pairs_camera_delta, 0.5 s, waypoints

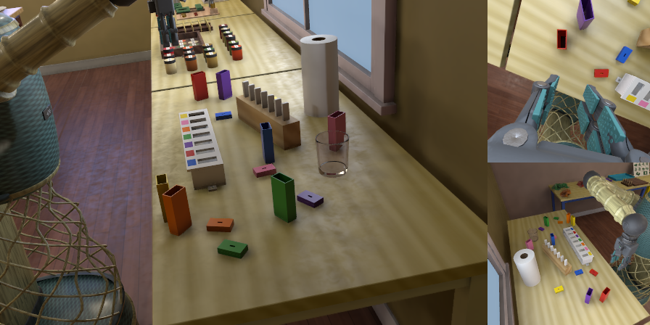R -247 -408 1676, 10 89 44, 29 39 -87, 42. Camera 604, -11 -89 -45

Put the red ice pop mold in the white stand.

position x=+83 y=+47 z=+101 rotation rx=-1.1 ry=-11.9 rz=-6.2 grip=+1
